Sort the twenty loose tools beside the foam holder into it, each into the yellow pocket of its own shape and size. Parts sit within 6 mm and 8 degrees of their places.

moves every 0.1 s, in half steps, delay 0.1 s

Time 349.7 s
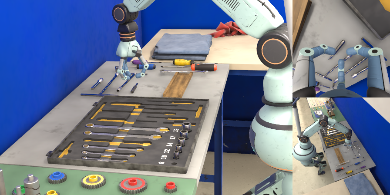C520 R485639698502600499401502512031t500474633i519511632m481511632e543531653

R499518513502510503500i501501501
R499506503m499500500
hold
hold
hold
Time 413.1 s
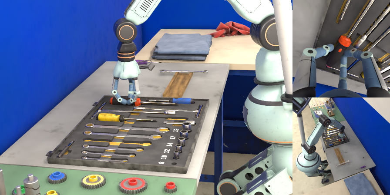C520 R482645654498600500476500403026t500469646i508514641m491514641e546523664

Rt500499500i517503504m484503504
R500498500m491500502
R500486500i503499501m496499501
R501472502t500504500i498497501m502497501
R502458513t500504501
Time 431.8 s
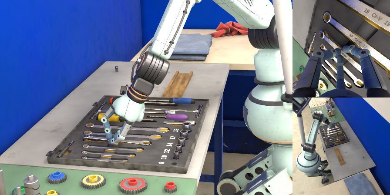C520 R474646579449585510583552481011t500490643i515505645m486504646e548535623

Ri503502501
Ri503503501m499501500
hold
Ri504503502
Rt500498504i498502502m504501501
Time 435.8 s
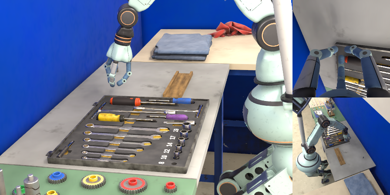C520 R470634680475597504569521430020t500482647i516509647m485509647e552518673

R493500628496522491500
R493500625496520491500
R493500625496520491500
R492500627496522491500
R492500624496522491500
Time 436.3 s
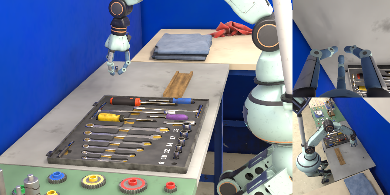C520 R468634715485599503555511417020t500482647i516509647m485509647e546526687

R493502628498520489500
R493502628498520489500
R493504625498522489500
R493510611499520491500
R492516595500516493500
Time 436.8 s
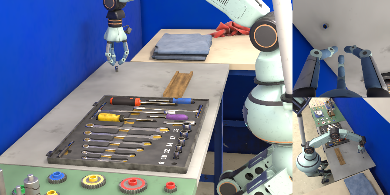C520 R466634749495600500538502408020t500482647i516509647m485509647e539543705

R495522567499512496500
R496522537501508497500
R498514516
hold
hold
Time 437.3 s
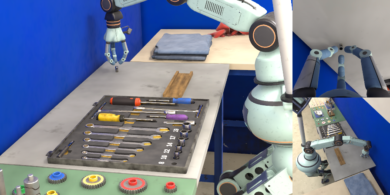C520 R466639765500600500529500404020t500482647i516509647m485509647e535561715

hold
R499514498
R499526498
R500528500
R500524500t500506500i496497500m504497500
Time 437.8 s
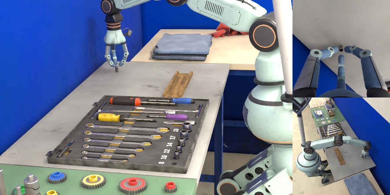C520 R466642765500600500529500404020t500482647i516509647m485509647e535561715

R500516500
Rt500506500i496497500m505497500
R500502500t500506500i495497500m505497500
Rt500506500i495497500m505497500
Rt500503498i496498498m504498498
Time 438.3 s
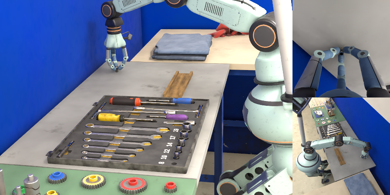C520 R466646765500600500529500404010t500488647i512507647m488507647e534563715

Rt500506496i491495494m509495494
R500500500t500510493i486492490m514492490
R500486500t500511494
R501468497
R505448479t500510495
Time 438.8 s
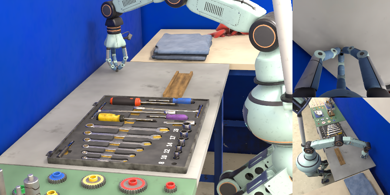C520 R466645765500600500529500404007t500489646i511506646m490506646e534562715

R510440454
R516450421
R524470394
R528484374
R530494373
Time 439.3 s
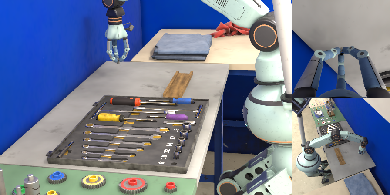C520 R469632748499600500529501404007t500489646i511506646m490506646e539542705

R531498372
R529500376
R528500374
R529500376
R530500373
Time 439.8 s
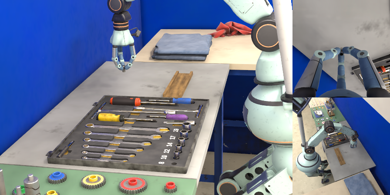C520 R477632714499600501529501404007t500489646i511506646m490506646e547525687

R530500373
R529500376
R530500373
R529500376
R528500374
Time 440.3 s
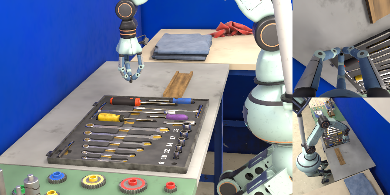C520 R485632679499600501529501404007t500489646i511506646m490506646e554516674

R527500373
R528500374
R528500374
R526500375
R528500374
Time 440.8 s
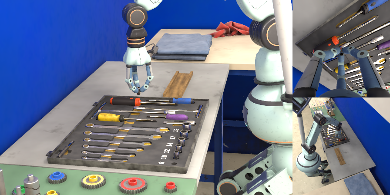C520 R493632645499600501529501404007t500489646i511506646m490506646e558514662

R529500376
R529500372
R526502375
R528500374
R530500373i486494492m513494492
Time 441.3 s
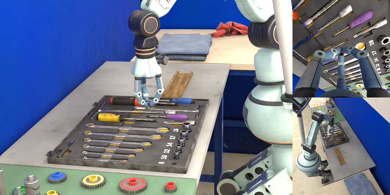C520 R501632610499600501529501404007t500489646i511506646m490506646e557516649

R530500373
R526500375
R526500375
R528502374
R530504373
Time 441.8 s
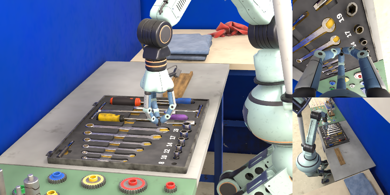C520 R509632576500600500529501404007t500489646i511506646m490506646e557523631

R529506376
R524514389
R521524406
R514530439
R507530468
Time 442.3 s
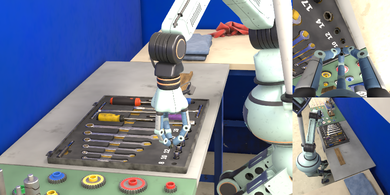C520 R516635544500600500529500404007t500489646i511506646m490506646e557536612

R502518489
hold
hold
hold
R501510502
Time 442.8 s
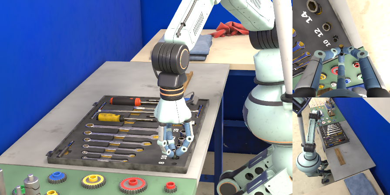C520 R517639540500600500529500404007t500489646i511506646m490506646e557540608

R501518502
R501518502
R500516500
R500514500
R500512500t500507496i489495494m510495494
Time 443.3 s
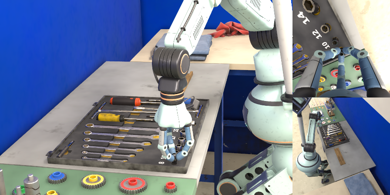C520 R518643540500600500529500404007t500489646i511506646m490506646e557541608

R500510500t500502499i497498499m504498499
R500510500t500499500i501501501m499501500
Rt500497500i504502501m498502500
R502508499t500496500i505503501m497503500
Ri504503500
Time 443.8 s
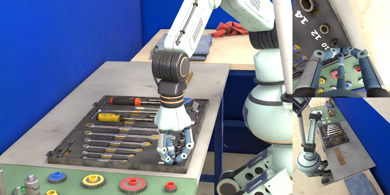C520 R517644541500600500529500404011t500487647i511507646m487507647e556542607

Ri502501500
Rt500498500
Ri501500500m499500500
Rt500498500
hold
